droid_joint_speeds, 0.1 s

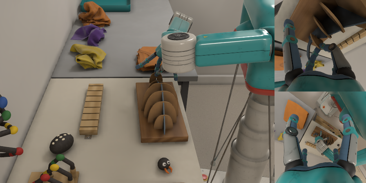R joints 122 47 -56 109 135 -104 11, 248 -80 440, 0 0 -100, 0 100 0, 126, tips 0 -73 123, 72 0 123, 0 72 123, -72 0 123. L joints 81 32 -77 110 63 -92 18, 437 68 105, 35 7 -93, -23 97 -1, 0, tips 0 5 122, 82 0 119, 0 -6 123, -80 0 121. Torso joints 427. Camera 333 1101 682, 15 -83 -54, -98 -18 1

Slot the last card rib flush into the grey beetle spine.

[0.00, 0.00, 0.00, 0.01, 0.00, 0.00, 0.00, 0.00, 0.000, 0.000, 0.000, 0.000, 0.000, 0.000, 0.000, 0.000, 0.000, 0.000, 0.000, 0.000, -0.08, -0.02, -0.07, -0.03, -0.11, 0.06, 0.01, 1.00, 0.000, 0.000, 0.000, 0.000, 0.000, 0.000, 0.000, 0.000, 0.000, 0.000, 0.000, 0.000, 0.000]
